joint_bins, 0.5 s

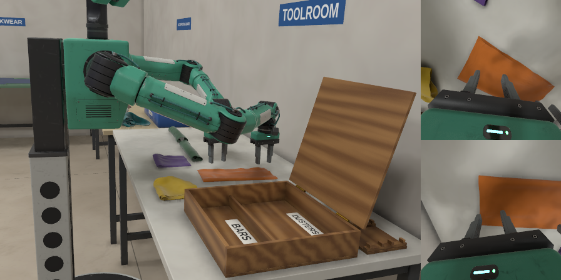R joints 67 15 -73 67 66 -91 -50, 696 -65 906, 0 0 -100, -99 -17 -1, 44. L joints 86 12 -106 98 83 -74 15, 505 -45 914, 0 -1 -100, 96 30 0, 50. Torso joints 704. Base. Camera 31 -1516 1378, 28 93 -24, 96 -28 4

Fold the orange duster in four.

121 130 131 130 122 130 162 109 123 119 124 111 127 133 63 126 128 128 128 128
